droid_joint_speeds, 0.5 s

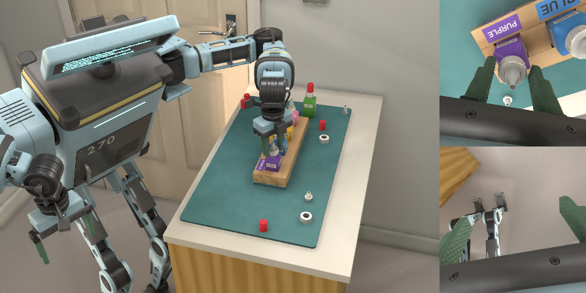R joints 8 126 25 128 117 -70 48, 385 -314 194, 0 0 -100, 0 -100 0, 110. L joints 119 71 -87 121 92 -93 -138, 427 341 124, 0 1 -100, 15 99 1, 42. Torso joints 381. Base. Camera 1263 -571 1074, -61 51 -60, 68 73 -6

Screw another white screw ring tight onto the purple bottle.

[0.00, 0.00, 0.00, 0.00, 0.00, 0.00, 0.00, 0.00, -0.01, 0.01, 0.02, 0.01, 0.00, 0.01, 2.08, 0.62, 0.000, 0.000, 0.000, 0.000]
